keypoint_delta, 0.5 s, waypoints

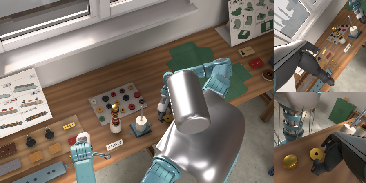R 230 1543 946, 28 93 -22, -62 0 -79, 31, tips 15 15 109, 16 79 109, 7 43 75. L -150 1204 574, 0 100 0, 22 0 -97, 96, tips 15 12 123, 21 -106 124, 4 -106 125. Base. Camera 1558, 3 81 59, 100 -4 0

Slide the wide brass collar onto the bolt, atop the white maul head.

R505519498502499503497499496t500500500i500500500m500500500 L500500500 B500500500
